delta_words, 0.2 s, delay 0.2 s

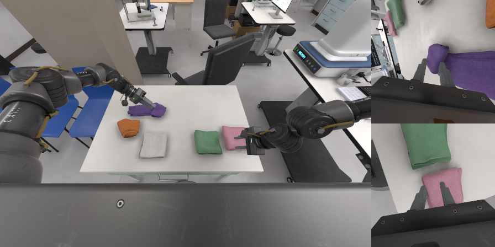R 251 551 239, -31 90 31, 0 -33 94, 34. L -200 569 480, 71 69 -17, -63 72 28, 30. Base. Camera 1434, 0 85 53, 100 0 0

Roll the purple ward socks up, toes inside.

R right 0 L left 15 up 11 away 3 tipaway 0 open 3
